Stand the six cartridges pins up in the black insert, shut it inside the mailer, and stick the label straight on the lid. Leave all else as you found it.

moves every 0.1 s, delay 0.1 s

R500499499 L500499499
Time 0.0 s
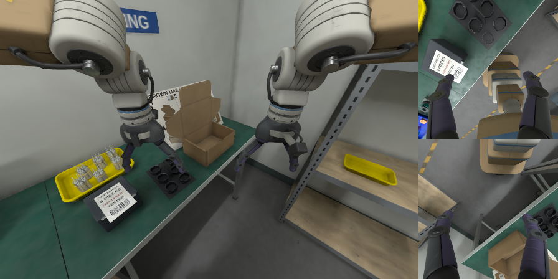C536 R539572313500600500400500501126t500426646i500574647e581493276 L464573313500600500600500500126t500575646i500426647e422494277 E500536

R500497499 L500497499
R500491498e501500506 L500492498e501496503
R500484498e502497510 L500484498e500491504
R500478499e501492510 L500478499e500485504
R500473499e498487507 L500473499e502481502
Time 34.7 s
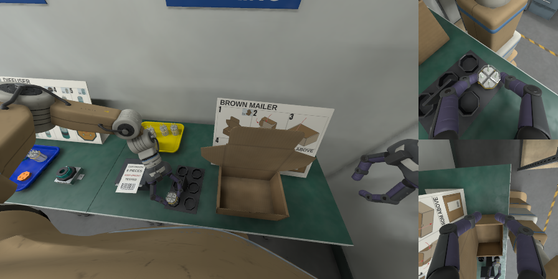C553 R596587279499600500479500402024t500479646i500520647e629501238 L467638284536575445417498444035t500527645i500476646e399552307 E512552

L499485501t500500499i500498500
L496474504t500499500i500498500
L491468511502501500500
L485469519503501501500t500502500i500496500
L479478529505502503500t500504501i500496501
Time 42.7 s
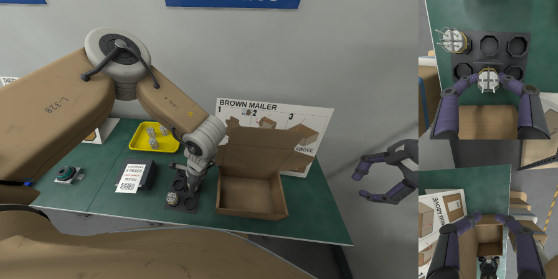C553 R596587279499600500479500402024t500479646i500520647e628501238 L484635297480598501510501600030t500524645i500477646e461532311 E512552

L499505499
L499504499
L499502499
hold
hold
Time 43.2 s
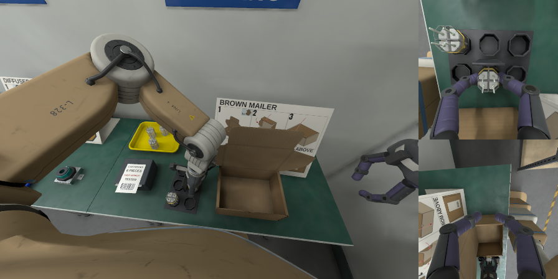C553 R596587279499600500479500402024t500479646i500520647e628501238 L484638297480598501510501599030t500524645i500478646e461534311 E512552

hold
Lt500491497i500513496
Lt500499500i500501500
L499498499t500502500i500498500
Lt500504500i500496500
L499498499t500507500i500494500
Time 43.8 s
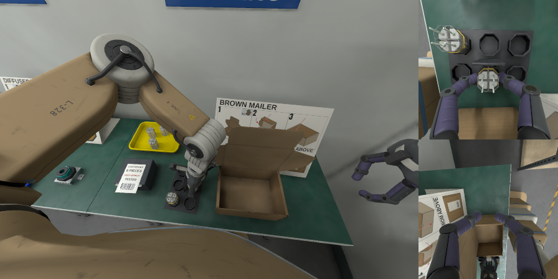C553 R596587279499600500479500402024t500479646i500520647e628501238 L485638297480598501510501599035t500526646i500475646e461533311 E512552

L499495500t500507500i500493500
L498485500t500504500i500495500
L496475501501499499500
L488468509501496498500
L480468519501492496500
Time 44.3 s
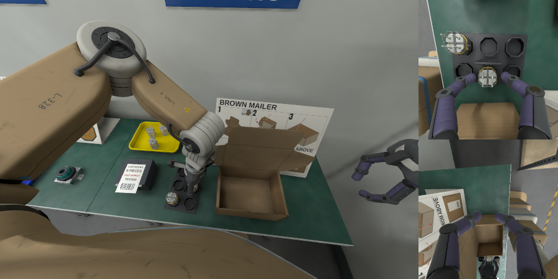C553 R596587279499600500479500402024t500479646i500520647e628501238 L484631297481598502510500600047t500532646i500469646e459529311 E512552

L470478528501488494500
L464491533502485493500
L462498535503484492500
L462499535503484492500
L462499535503484492500
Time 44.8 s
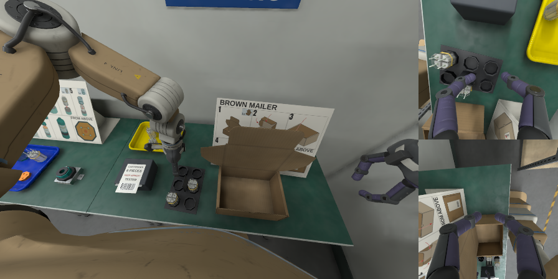C553 R596587279499600500479500402024t500479646i500520647e629501238 L468624313493600502486497599048t500532646i500468646e433522315 E512552

L461499536503484492500
L462499536503484492500
L462499536503484493500
L463499535503484493500
L463499535503484492500
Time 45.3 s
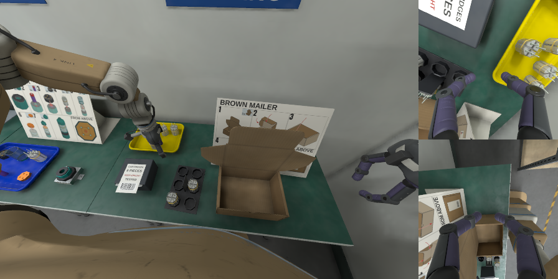C553 R596587279499600500479500402024t500479646i500520647e629501238 L447624334507600507455497589048t500532646i500468646e401526309 E512552

L464499534503485492500
L466499531503486493500
L474502524503489495500
L485505514502493497500
L493504506
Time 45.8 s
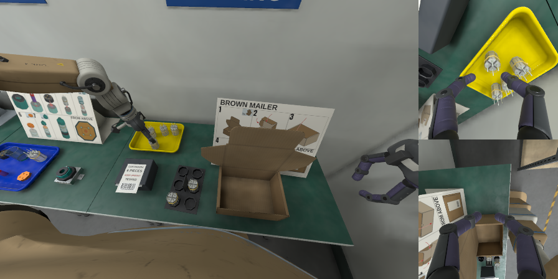C553 R596587279499600500479500402024t500479646i500520647e629501238 L434625348515598513437500578048t500532646i500468646e391529303 E512552

hold
L500499499501499500500
hold
hold
hold
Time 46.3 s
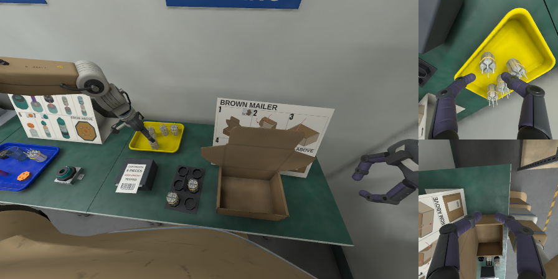C553 R596587279500600500479500402024t500479646i500520647e629501238 L432626349516598514435500576048t500532646i500468646e390531303 E512552

hold
L501498498
L502498498
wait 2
L500499499
hold
L500504499
L499512499500499500500
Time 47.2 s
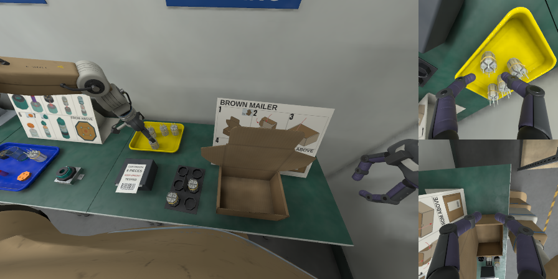C553 R596587279500600500479500402024t500479646i500520647e629501238 L433626349516598514435500576048t500532646i500468646e390531303 E512552

L498519499
L499522499500499499500
L499521498t500489500i500511500
L499516499
L500509499t500499500i500502500
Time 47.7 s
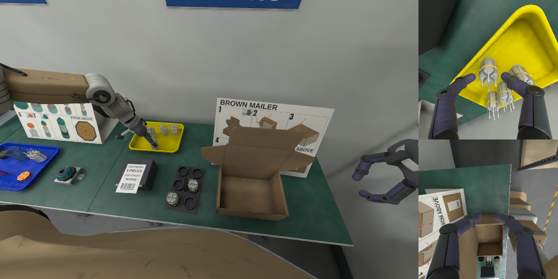C553 R596587279500600500479500402024t500479646i500520647e629501238 L432636349516598513434501575038t500527646i500473646e392537304 E512552

Lt500495498i500510497
L501493498t500488496i500520493
L501479498t500482494i500525491
L509469493
L522467484500501500500t500483494i500524491
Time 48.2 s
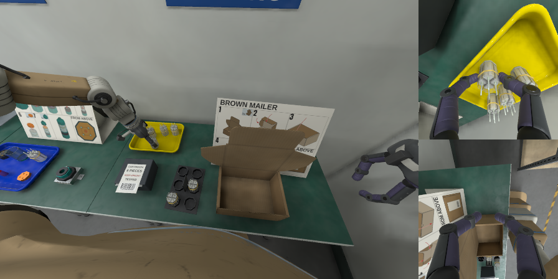C553 R596587279500600500479500402024t500479646i500520647e629501237 L433635349516598514434500575031t500525645i500477646e391536304 E512552

L535474475499502501500
L543487470499503501500
L546496468499503500500
L546499468e529498516
L546499467500502500500e534498517
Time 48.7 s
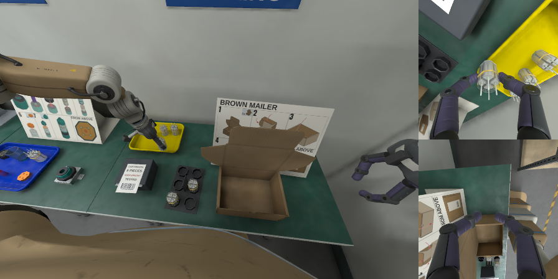C553 R596587279500600500479500402024t500479646i500520647e629501238 L452625336516598513437500578031t500524645i500477646e399531308 E512552

L547499466500503500500e538498517
L547499466500503499500e541499515
L546498468499503499500
L544501469499503500500
L541505471500503500500
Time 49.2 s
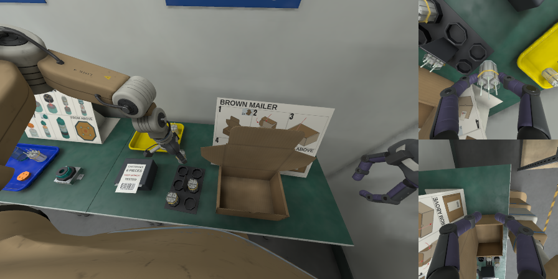C553 R596587279500600500479500402024t500479646i500520647e629501238 L474625321517598513440500580031t500524645i500477646e416530314 E512552

L531511478500502499500
L517517486
L505515494
L499508498
hold
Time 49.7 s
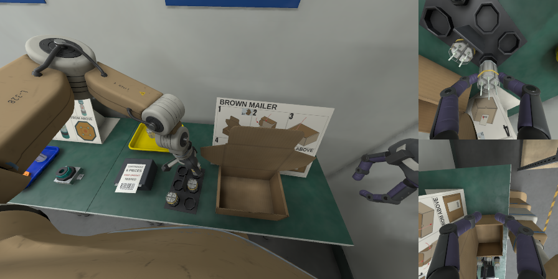C553 R596587279499600500479500402024t500479646i500520647e628501238 L487631311517598512442500582031t500524645i500477646e431535317 E512552

L499499499
hold
hold
hold
L498499500
hold
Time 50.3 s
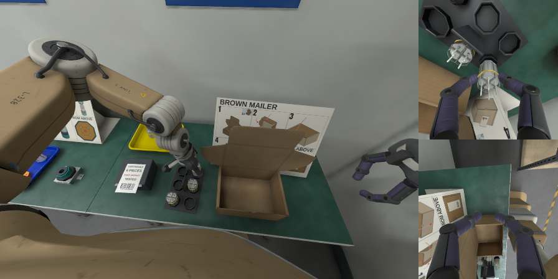C553 R596587279499600500479500402024t500479646i500520647e629501237 L487632311517598512443500582031t500524645i500477646e431536317 E512552

hold
hold
L499500499500501500500
L499502499501502500500
L498503499501502500500
L499504499
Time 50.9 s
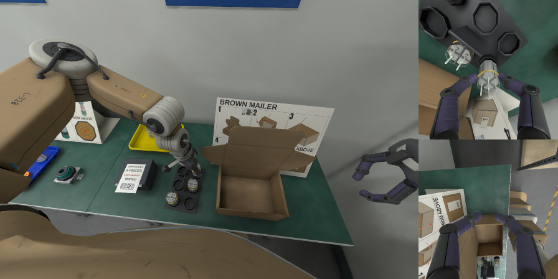C553 R596587279499600500479500402024t500479646i500520647e629501237 L487633312517598512444500583031t500524645i500477646e431537317 E512552

L499503499500498500500
L499502498500494500500
L499502498500495500500
L499503499500500500500
L499504500500502500500
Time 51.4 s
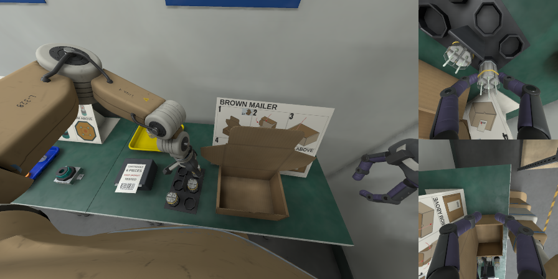C553 R596587279499600500479500402024t500479646i500520647e628501238 L487635311517598513441500580031t500524645i500477646e432539317 E512552

L499505499
L499505499
L499504499
hold
L499500499
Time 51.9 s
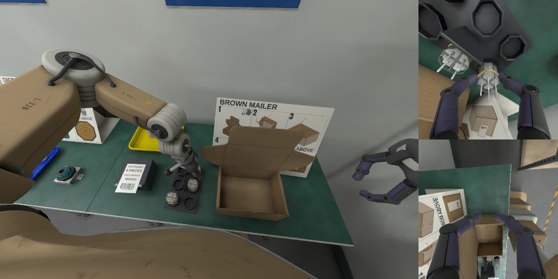C553 R596587279499600500479500402024t500479646i500520647e628501237 L487637311517598512441500581031t500524645i500477646e432540317 E512552

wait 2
Lt500491498i500512497
L499498499t500499500i500501500
Lt500502500i500498500
Lt500504500i500496500
L499498499t500506500i500494500
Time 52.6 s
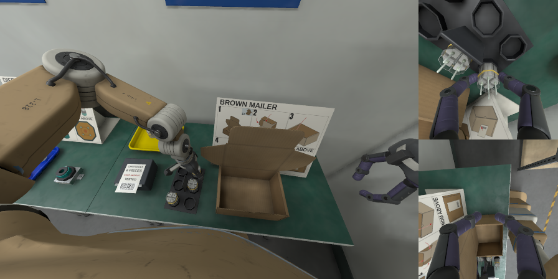C553 R596587279499600500479500402024t500479646i500520647e629501237 L487637311517598512442500581035t500526646i500475646e432541317 E512552

L499495499t500506500i500494500
L498485500500501500500t500503500
L497474502e495480500
L490468511500503498500e481475498
L482468521501506497500
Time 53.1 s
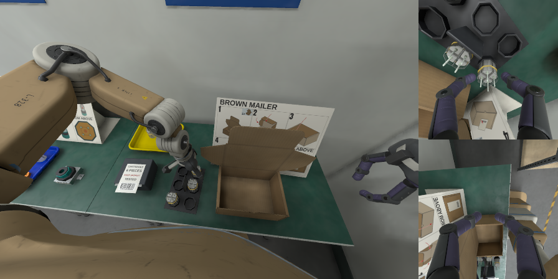C553 R596587279499600500479500402024t500479646i500520647e629501238 L487632312517598512442500582047t500532646i500469646e431537317 E512552

L473479531501508497500
L468490538501509497500
L466498541501509496500
L466499541502509496500
L466499540502509496500
